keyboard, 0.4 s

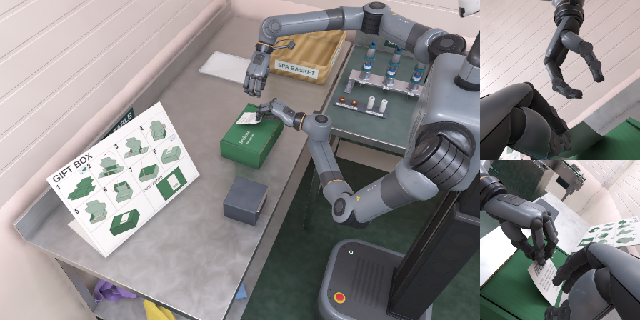R 69 920 1190, -1 100 -1, -46 -1 -89, 30, tips 17 23 123, 26 70 125, 6 70 125, -15 71 121. L 78 961 1102, -71 62 33, 55 79 -27, 0, tips 17 -38 124, 24 -49 125, 6 -51 125, -13 -49 120. Base. Camera 1099, 0 74 67, 100 0 0

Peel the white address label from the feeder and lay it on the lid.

L> d9 f25 s5
